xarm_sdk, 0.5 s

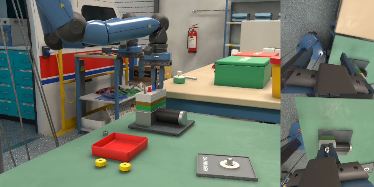R 537 -6 141, 0 0 -100, 94 -34 0, 17. L 444 201 152, 0 0 -100, 85 -53 0, 94. Base. Camera 386 -1166 347, 7 98 -20, 100 -7 0
right.set_servo_cartesian([536.7, -5.9, 140.5, -179.9, 0.0, 70.2])
right.set_gripper_position(149)
left.set_servo_cartesian([444.4, 200.5, 151.6, 179.9, -0.1, 57.9])
left.set_gripper_position(850)
base.move(0.0, 0.0, 0.0)

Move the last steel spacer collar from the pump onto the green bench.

right.set_servo_cartesian([533.4, -19.2, 180.8, -179.9, 0.0, 70.2])
right.set_gripper_position(79)
left.set_servo_cartesian([444.3, 200.4, 151.6, 179.9, -0.1, 57.9])
